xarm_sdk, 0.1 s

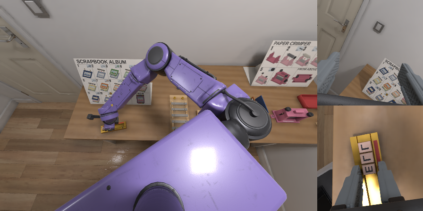R 424 111 833, 12 30 -95, 93 -37 0, 27. L 330 436 1260, 96 -27 -7, -23 -92 32, 94. Base. Head -33 64. Camera 102 -33 1529, 36 -24 -90, -54 -84 0
right.set_servo_cartesian([424.0, 110.9, 832.9, 179.9, -18.6, 68.6])
right.set_gripper_position(246)
left.set_servo_cartesian([330.4, 435.6, 1260.4, 102.4, -71.0, 62.6])
left.set_gripper_position(850)
base.move(0.0, 0.0, 0.0)
head.move(-33.0, 64.3)

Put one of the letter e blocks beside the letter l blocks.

right.set_servo_cartesian([423.5, 110.1, 844.7, 179.9, -18.7, 68.8])
right.set_gripper_position(309)
left.set_servo_cartesian([330.6, 435.5, 1260.5, 102.5, -71.0, 62.6])
base.move(0.3, 0.0, 0.0)
head.move(-32.8, 64.2)
